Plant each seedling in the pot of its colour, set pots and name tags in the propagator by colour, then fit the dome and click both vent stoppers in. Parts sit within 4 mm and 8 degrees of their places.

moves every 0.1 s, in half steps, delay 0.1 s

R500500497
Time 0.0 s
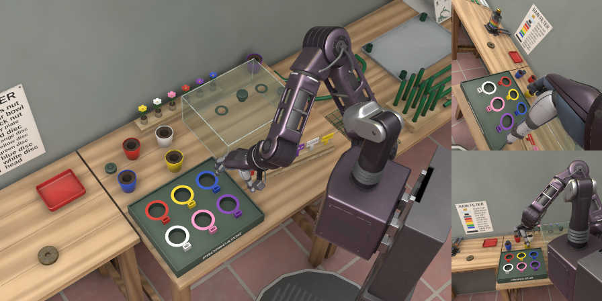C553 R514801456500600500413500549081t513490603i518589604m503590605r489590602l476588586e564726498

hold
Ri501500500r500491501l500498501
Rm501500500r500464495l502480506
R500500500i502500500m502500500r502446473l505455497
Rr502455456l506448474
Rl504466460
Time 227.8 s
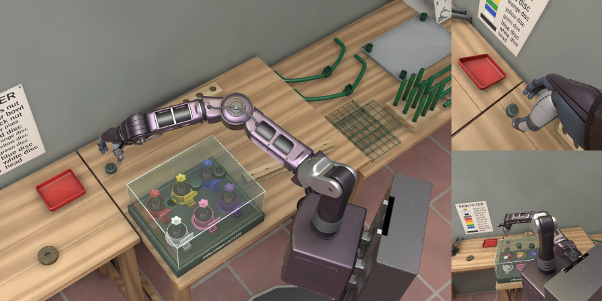C553 R425850511493599490421500561048t513509604i520569606m505570605r492534555l482533550e514800506

R490530513
hold
hold
hold
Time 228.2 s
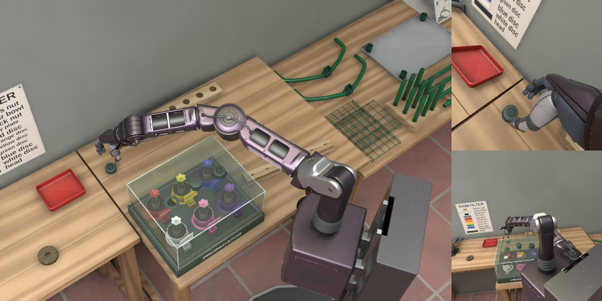C553 R423856514493599490421500561048t513509604i520569606m505570605r492534555l482533550e513803505

hold
R501522498
R501548496
R499564494
R498558493
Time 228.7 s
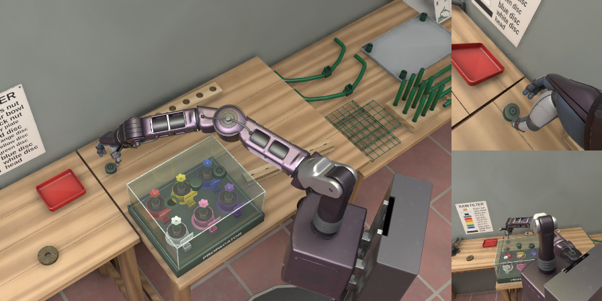C553 R423862514493599490421500561048t513509604i520569606m505570605r492534555l482533550e512807505

R499538494
R501516496
hold
hold
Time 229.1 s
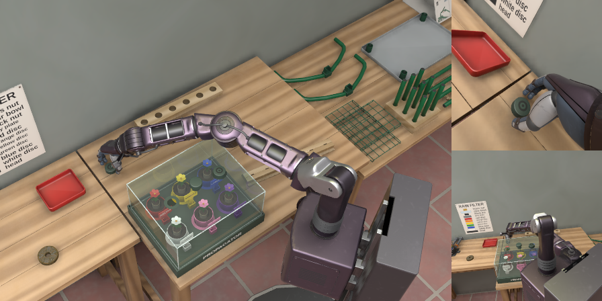C553 R423868514492599490421500561048t513509604i520569606m505570605r492534555l482533550e511810504

Rt500505500i500496500m500495500
hold
Rt500505500i500495500m500495500
Rt500504500i500494500m500495500
Rt500504500i500494500m500495500
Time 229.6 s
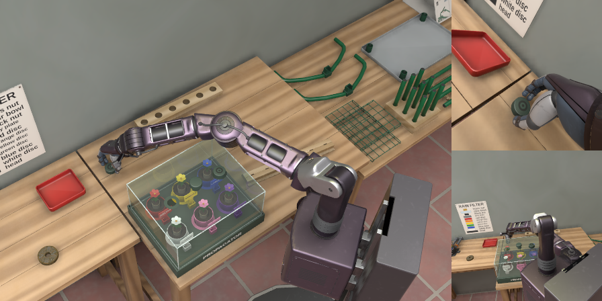C553 R423868514492599490421500561038t513514604i520565606m505565605r492534555l482533550e511810504

Rt500504500i500494500m500495500
Rt500504500i500493500m500495500
Rt500499500i500498500m500495500
Rt500501500i499497499m500499500
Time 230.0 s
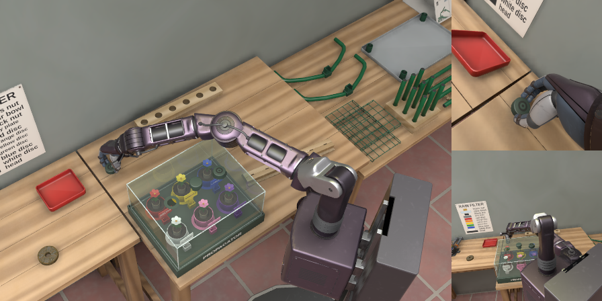C553 R423868514492599490421500561030t513516605i521559606m505559606r492534555l482533550e511810504

Rt500508499i499495499m500498499
Rt501515497i499493498m500497498r500500498l501500498
Rt501518496i499492498m500494498
R501496498i499491498r500500497
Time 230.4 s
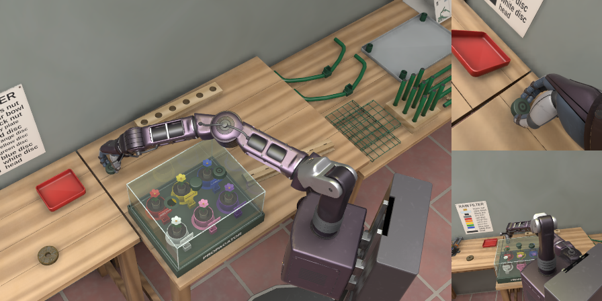C553 R423868514492599490421500561029t512517605i520558606m505558605r492534554l482533549e511810504

R501478498i499490498m500493498l501500498
R502452497r500500498
R505416494t502516496r500500498l500500498
R510388487
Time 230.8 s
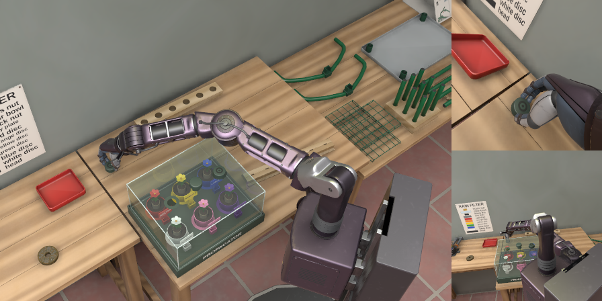C553 R423863514492599490421500561028t512517604i521558606m506558605r492534552l483533547e512806505

R521370476r500500498l500500498e524418508
R534368463
R554378443i498490497r500500498l500501498
R569396427
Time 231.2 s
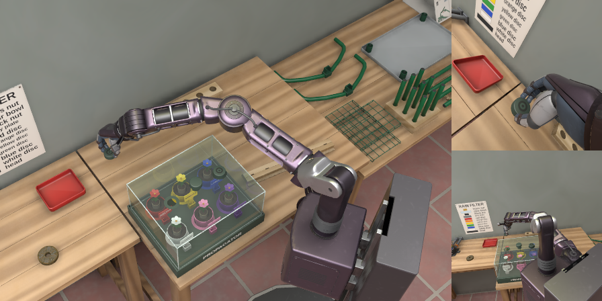C553 R427839509492599490421500561028t512518604i521558606m506558605r492533550l482533545e518789507

R586422412
R594444401t503516497r500501499l500501499
R599468395
R602482391e541446499
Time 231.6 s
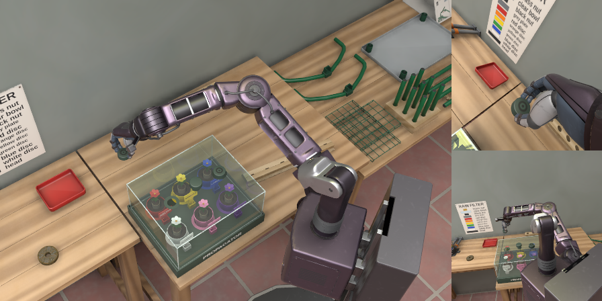C553 R443825493492599491421499562028t513517604i520558606m506558605r492534548l482534544e529776510

R604492391e536448490
R603496390t502517496r500501499l500501499e532438472
R598498396e525442464
R587500408e521442456
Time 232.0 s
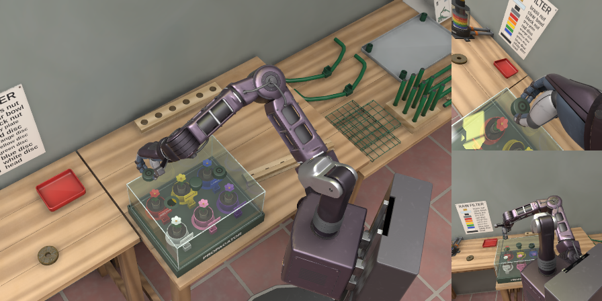C553 R462823473491599490421499562028t513517605i520558606m506558605r492535547l482535543e535765506

R561510434e513454460
R537520458e503472470
R517518478
hold
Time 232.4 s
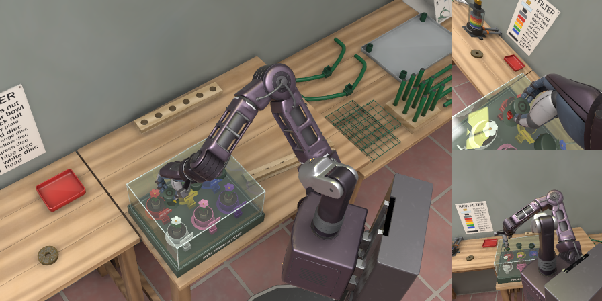C553 R473825461492599490421499562028t513517605i520558606m506558605r492535547l482535542e537759500

hold
R501500498
hold
R501506498t502522494i499488497m499491497r499501500
R498514499t502524493i498487496m499490496
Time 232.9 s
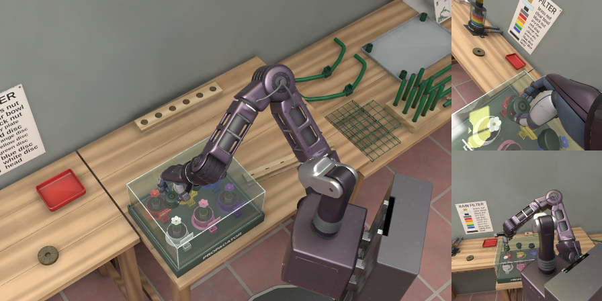C553 R474826461492599490421500561028t513517605i520558606m506558605r492535547l482535542e537759501

R498522499
R498522499
R500522497t502520494i499488497m500492497
R500520497t502517496i499490498m500494498
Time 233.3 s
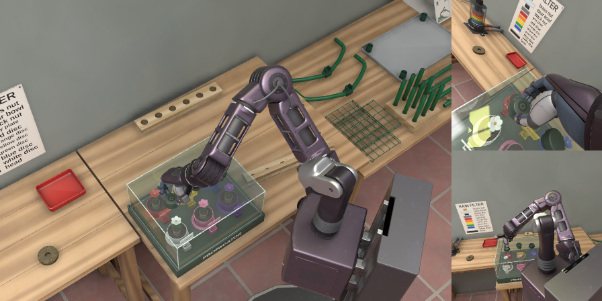C553 R474830461492599490421500561027t513518604i520558606m505557605r491536547l481535542e535761501

R501520498
R501526498t502519495i498489497m500493498
R500530497t502521494i498487496m500491497
R498534499t501523494i498486496m500490497
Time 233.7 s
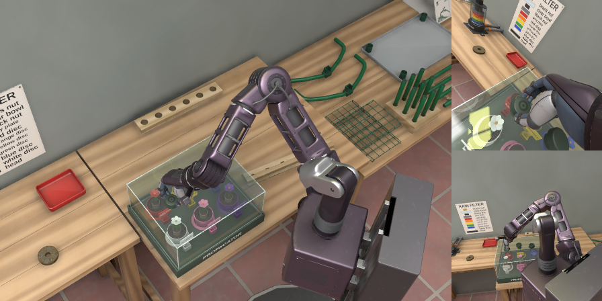C553 R474831461491599490421499561028t513518604i520558606m505558605r491536547l481535542e534761501

R498534499
hold
R500524497
R500512497
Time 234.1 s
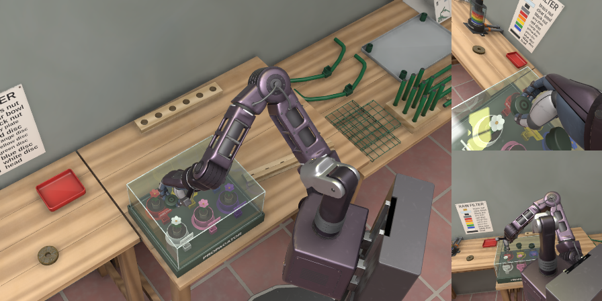C553 R474832461491599490421499562028t513518604i520558605m505558604r491536547l481535542e534762501

R500502497
R500490497
R500486497
hold
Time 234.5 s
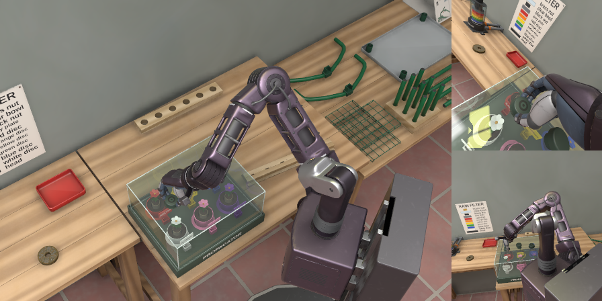C553 R474831461493599490421500561028t512517604i520558605m505558605r491536547l481535542e534761501

Rt502520495i498488497m500491497
Rt502518495i498489497m500493497
Rt502520495i498488497m500491497
Rt502524493i498486496m500490496
R500498500
R500500500
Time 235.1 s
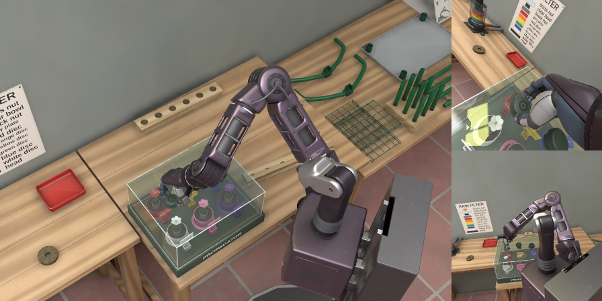C553 R474830461492599490421500561028t513517604i520558606m505557605r491536547l481535542e535761501

R500504500e501498496
R501508498t501517496i499490498m499493498
Rt501518495i499489497m499493497
R501502498t501517496i499490498
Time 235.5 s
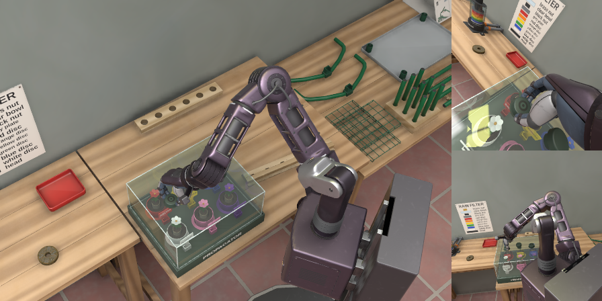C553 R473831462492599490421500561028t513517604i520558606m505557605r491536547l481535542e535761501

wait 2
Rt501509499i499495499m500497499
Rt500501500i500500499m500500501
Rt500498500i500502500m500502500
Rt500496500i500504500m500504500
Rt500491500i500511500m500511500r500500501l500500501
Rm500510500r500500503l501498504
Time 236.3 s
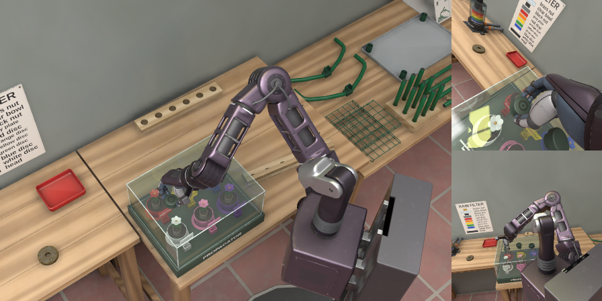C553 R474831462492599490421500561034t513514605i521561606m505560605r491536547l481535542e535761501

Rt500496500i499507500r500499503l500499503
Ri499501500m501502500r500498505l500499503
R501486498t500501500r500499503
R504460501t500501500r500500503l501498503
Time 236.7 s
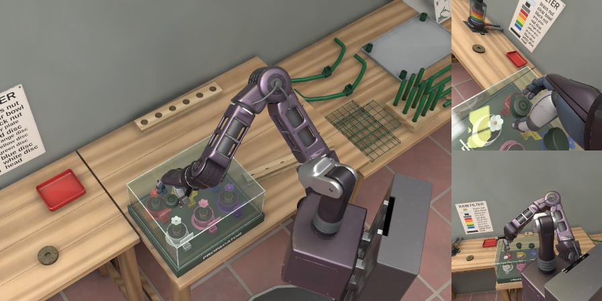C553 R474831462492599490421500561048t513508605i520570606m505569605r491534551l481534546e535761501

R515426497r500500502
R530396488l501499502e558460494
R538392484r500500502l500500502e567448481
R535408484r500500501e561454476
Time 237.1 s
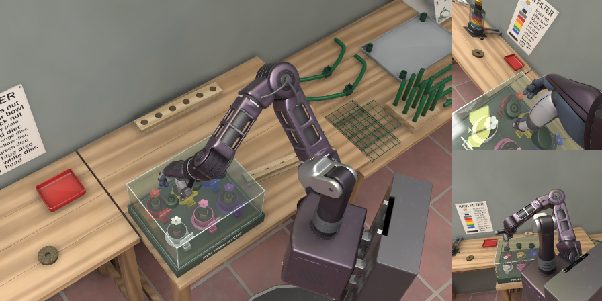C553 R477816461492599490421500561047t513509605i520569606m506569605r491534554l482532549e545754500

R524442488r500500501
R511472493r500499501
hold
hold
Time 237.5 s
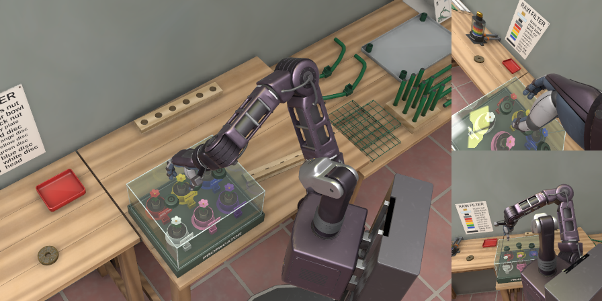C553 R481806460492599490421500562047t513509605i520569606m506569605r491534555l482532550e550751498

hold
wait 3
R497502498
hold
hold
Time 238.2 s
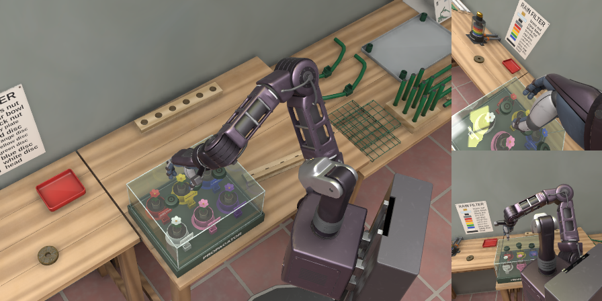C553 R481806460492599490421500561047t513509605i520569606m506569605r491533556l482532550e549751498

hold
hold
hold
hold
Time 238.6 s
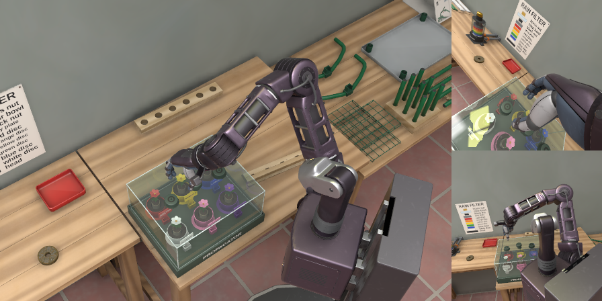C553 R481806460492599490421500561047t513509605i520569606m506569605r491533556l482532550e549751498

hold
hold
hold
hold
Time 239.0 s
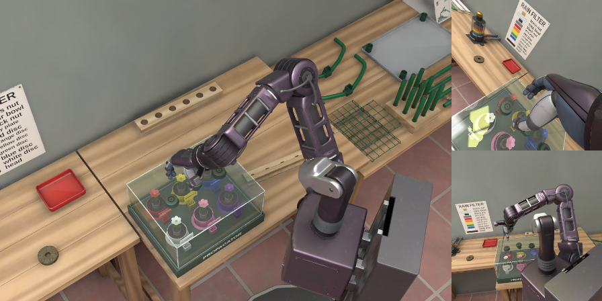C553 R481806460492599490421500561047t513509605i520569606m506569605r491533556l482532550e549751498

done
